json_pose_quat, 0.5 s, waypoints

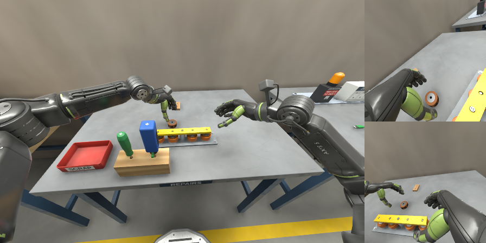R 474 -180 157, 12 74 -67, 99 -16 0, 73, tips 15 3 124, 21 90 125, 4 91 125, -12 91 122, -28 92 108. L 592 16 99, -2 -25 -97, -91 40 -8, 73, tips 15 -3 124, 21 -91 125, 4 -91 126, -13 -92 122, -27 -91 108. Base. Head -4 41. Camera 107 -7 461, 76 -5 -65, -7 -100 0
{"right": {"position": [0.474, -0.180, 0.157], "rotation": [0.263, -0.694, -0.593, -0.312], "gripper": 0.073, "thumb": [0.015, 0.003, 0.124], "index": [0.021, 0.090, 0.125], "middle": [0.004, 0.091, 0.125], "ring": [-0.012, 0.091, 0.122], "little": [-0.028, 0.092, 0.108]}, "left": {"position": [0.592, 0.016, 0.099], "rotation": [0.077, 0.540, -0.832, 0.098], "gripper": 0.073, "thumb": [0.015, -0.003, 0.124], "index": [0.021, -0.091, 0.125], "middle": [0.004, -0.091, 0.126], "ring": [-0.013, -0.092, 0.122], "little": [-0.027, -0.091, 0.108]}, "base": [0.000, 0.000, 0.000], "head": [-0.068, 0.708]}

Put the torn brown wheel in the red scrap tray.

{"right": {"ring": [-0.012, 0.091, 0.121]}, "left": {"position": [0.606, 0.013, 0.071], "rotation": [0.100, 0.534, -0.836, 0.072], "gripper": 0.074, "thumb": [0.015, -0.002, 0.124], "ring": [-0.012, -0.091, 0.121]}}
